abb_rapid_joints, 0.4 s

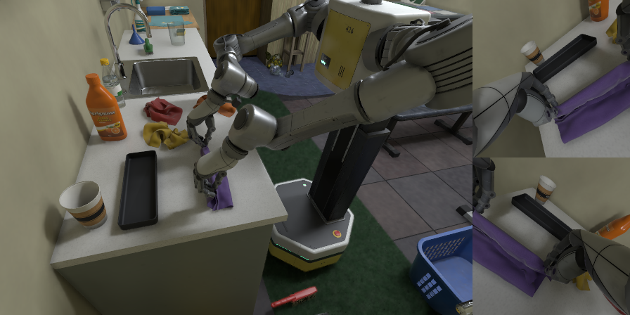R joints 69 21 -73 100 37 -88 89, 634 92 991, -7 4 -100, 100 3 -7, 0, tips 18 45 133, 25 58 135, 7 58 134, -12 54 132. L joints 94 72 -123 115 41 -33 91, 647 300 992, -7 -4 -100, -99 8 7, 0, tips 18 -46 132, 25 -61 135, 7 -58 134, -11 -56 131. Torso joints 793. Base. Camera 727 755 1505, -23 -72 -66, -96 28 3
T_ROB_R: MoveAbsJ [68.5,20.5,-72.6,99.8,37.2,-88.2,89.1], vmax, fine, tool0;
T_ROB_R: g_MoveTo 0.0;
T_ROB_R: Set_thumb [17.8,45.4,132.5];
T_ROB_R: Set_index [24.7,57.8,134.8];
T_ROB_R: Set_middle [6.8,57.8,134.3];
T_ROB_R: Set_ring [-11.5,54.0,131.5];
T_ROB_L: MoveAbsJ [93.8,72.0,-123.3,115.1,40.5,-33.4,91.0], vmax, fine, tool0;
T_ROB_L: g_MoveTo 0.0;
T_ROB_L: Set_thumb [18.0,-46.5,132.1];
T_ROB_L: Set_index [24.8,-60.9,134.6];
T_ROB_L: Set_middle [6.6,-58.3,134.3];
T_ROB_L: Set_ring [-11.2,-56.5,131.0];
Set_torso [792.9];
Set_base [0.0,0.0,0.0];

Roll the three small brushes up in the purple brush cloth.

T_ROB_R: MoveAbsJ [68.5,20.5,-72.2,100.1,38.0,-88.7,89.0], vmax, fine, tool0;
T_ROB_R: Set_thumb [18.9,57.1,128.5];
T_ROB_R: Set_index [23.1,49.5,131.5];
T_ROB_R: Set_middle [6.6,54.5,132.6];
T_ROB_R: Set_ring [-11.5,53.9,131.5];
T_ROB_L: MoveAbsJ [94.4,72.2,-123.7,115.6,41.4,-33.5,90.5], vmax, fine, tool0;
T_ROB_L: Set_thumb [18.1,-56.1,128.1];
T_ROB_L: Set_index [23.2,-52.9,131.6];
T_ROB_L: Set_middle [6.5,-55.6,133.2];
T_ROB_L: Set_ring [-11.2,-56.3,131.0];
